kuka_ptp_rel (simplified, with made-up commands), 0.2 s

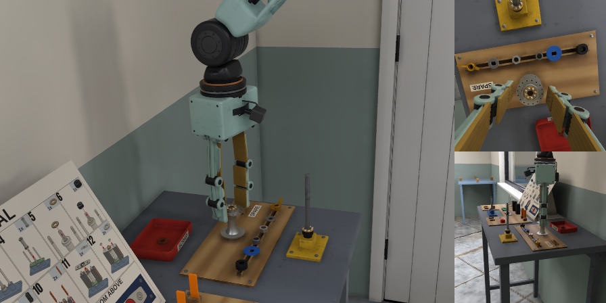R joints 6 51 83 0 46 -169, 926 -94 84, 0 0 -100, 30 96 0, 64. Torso joints 164. Camera 548 861 612, 34 -86 -37, -94 -35 -6

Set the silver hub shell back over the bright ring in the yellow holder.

PTP_REL {A1 0.01, A2 0.21, A3 0.08, A4 0.00, A5 -0.28, A6 -0.02}
